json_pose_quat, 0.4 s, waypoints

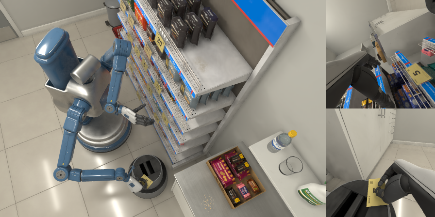R 691 -476 425, 35 45 -83, 75 -66 -4, 0, tips 23 53 174, 23 83 177, 10 63 91, -14 60 81, -31 59 73. L 572 -77 922, 73 65 -20, -67 74 -5, 136, tips 21 16 175, 30 -148 177, 6 -149 178, -18 -150 173, -40 -147 146. Camera 881 -805 2550, -12 44 -89, 94 33 4
{"right": {"position": [0.691, -0.476, 0.425], "rotation": [0.139, -0.873, -0.389, -0.261], "gripper": 0.000, "thumb": [0.023, 0.053, 0.174], "index": [0.023, 0.083, 0.177], "middle": [0.010, 0.063, 0.091], "ring": [-0.014, 0.060, 0.081], "little": [-0.031, 0.059, 0.073]}, "left": {"position": [0.572, -0.077, 0.922], "rotation": [0.598, -0.296, 0.715, 0.210], "gripper": 0.136, "thumb": [0.021, 0.016, 0.175], "index": [0.030, -0.148, 0.177], "middle": [0.006, -0.149, 0.178], "ring": [-0.018, -0.150, 0.173], "little": [-0.040, -0.147, 0.146]}}

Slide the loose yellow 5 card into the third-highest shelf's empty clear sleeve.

{"right": {"position": [0.691, -0.476, 0.419], "gripper": 0.005, "thumb": [0.022, 0.050, 0.176], "index": [0.023, 0.085, 0.177], "middle": [0.009, 0.062, 0.097], "ring": [-0.014, 0.059, 0.086], "little": [-0.030, 0.057, 0.078]}}
